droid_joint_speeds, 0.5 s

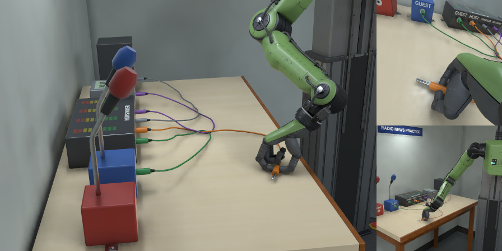R joints -22 37 94 -91 149, 238 -505 796, 22 -21 -95, -70 -71 0, 1, tips 18 34 105, 19 57 107, 6 44 70, -10 40 62. Torso joints 810. Base. Camera 1121 -1115 1361, -85 37 -38, 41 91 -3

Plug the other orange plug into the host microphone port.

[-0.08, 0.12, 0.28, -0.23, 0.10, 1.00, 0.000, 0.000, 0.000, 0.000, -0.004, 0.000, 0.000, 0.000, -0.009, 0.000, 0.002, -0.009, 0.000, 0.000, 0.000, 0.000]
